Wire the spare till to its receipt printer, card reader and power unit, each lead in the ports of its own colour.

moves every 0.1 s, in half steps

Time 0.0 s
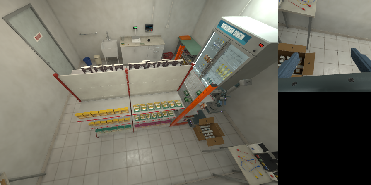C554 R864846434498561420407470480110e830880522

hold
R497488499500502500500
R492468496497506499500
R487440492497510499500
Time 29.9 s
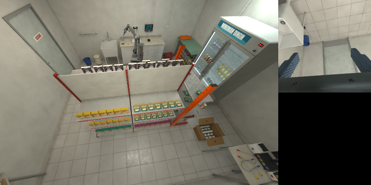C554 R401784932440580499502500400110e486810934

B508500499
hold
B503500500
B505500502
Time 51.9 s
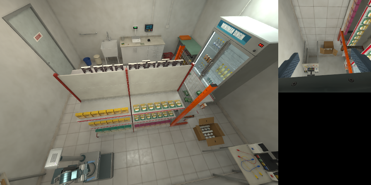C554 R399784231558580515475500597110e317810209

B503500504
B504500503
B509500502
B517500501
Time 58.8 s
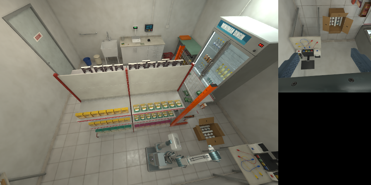C554 R706784264559580513478500598110e623810245

B583499496
B583499496
B582499496
B581500498
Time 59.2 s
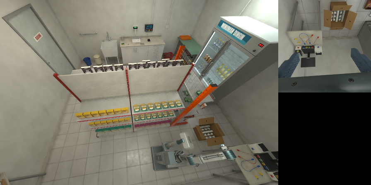C554 R739784265559580513479500598110e656810247

B581500498
B580500498
B579500496
B577500496
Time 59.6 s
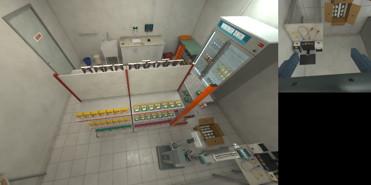C554 R771784267559580512480500598110e688810249

B575500496
B573500496
B571499496
B569499497
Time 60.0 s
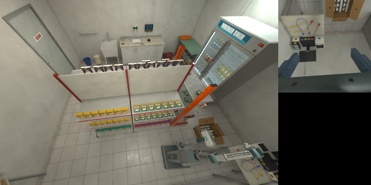C554 R801784268559580512481500598110e717810251

B566500498
B563500500
B559500498
B556500497
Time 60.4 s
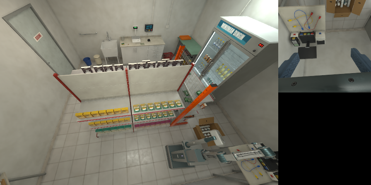C554 R826784269559580511481500598110e743810252

B552500497
B549500498
B545500498
B541500498
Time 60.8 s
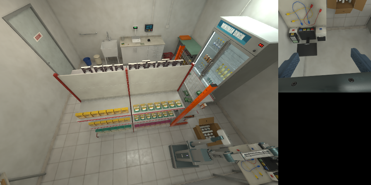C554 R846784269559580511482500598110e763810253

B537500498
B533500498
B529500498
B524500499
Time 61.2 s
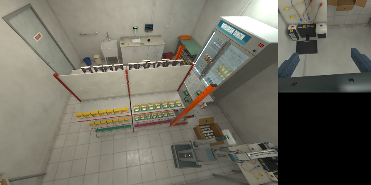C554 R860784269559580511483500598110e776810254

B519500499
B515500500
B510500500
B506500500
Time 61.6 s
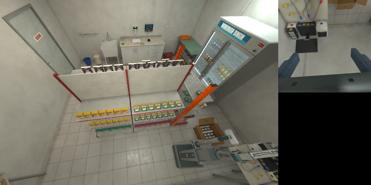C554 R867784269559580511483500598110e783810254

hold
hold
hold
R520508508498498501460
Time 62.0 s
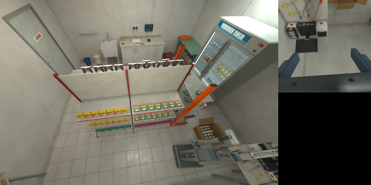C554 R867784269559580510483500598110e783810254

R541520516494498500460
R571534524490496501460
R588546526488496502464
R604560523489494504500
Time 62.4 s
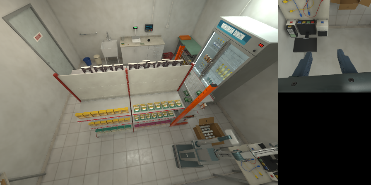C554 R879790273559581507480505598037e788810257

R614572520489494504500
R615578511489494504500
R614584503490494503500
R609590494493492504500
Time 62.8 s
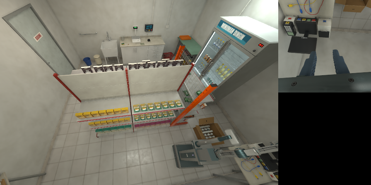C554 R902805276556583503476512596034e799810262

R605594487495492504500
R600598478497494505500
R595600474497494505500
R590604467499494504500
